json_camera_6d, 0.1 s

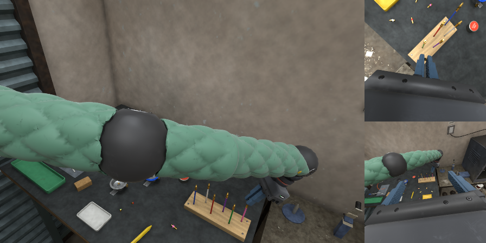R -25 122 116, 42 -14 90, 89 25 -38, 110. L 225 260 694, -55 71 45, -3 -55 83, 7. Camera 727, 6 -84 -54
{"right": {"position": [-0.025, 0.122, 0.116], "rotation": [0.169, -0.957, -0.234, 0.891, 0.250, -0.379], "gripper": 0.110}, "left": {"position": [0.225, 0.260, 0.694], "rotation": [-0.836, -0.442, -0.325, -0.032, -0.552, 0.833], "gripper": 0.007}}

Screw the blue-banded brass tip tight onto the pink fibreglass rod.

{"right": {"position": [-0.025, 0.122, 0.116], "rotation": [0.170, -0.957, -0.234, 0.891, 0.251, -0.378], "gripper": 0.110}, "left": {"position": [0.226, 0.261, 0.692], "rotation": [-0.783, -0.621, -0.049, 0.343, -0.495, 0.798], "gripper": 0.000}}
